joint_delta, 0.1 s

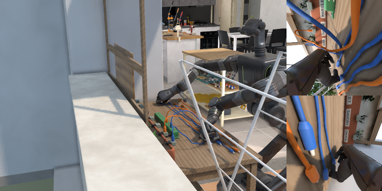R joints 70 66 -84 109 13 -69 32, 539 -429 6, 19 -72 -67, 97 26 0, 11, tips 17 28 106, 18 66 107, 7 43 75, -10 40 66, -21 39 60. L joints 99 43 -119 111 32 -97 65, 508 329 18, -4 75 -66, -100 -6 -1, 12, tips 18 -28 106, 17 -66 108, 6 -44 74, -10 -40 66, -22 -39 59. Torso joints 218. Base. Camera 1185 1647 685, -23 -93 -27, -97 25 -4

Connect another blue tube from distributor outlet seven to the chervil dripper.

R493498498495492505507501t500500500i500500500m500500500r499500500l500500500 L490470495483507497517500t500500500i500500499m500500501r500500501l500500500 T501 B500500500
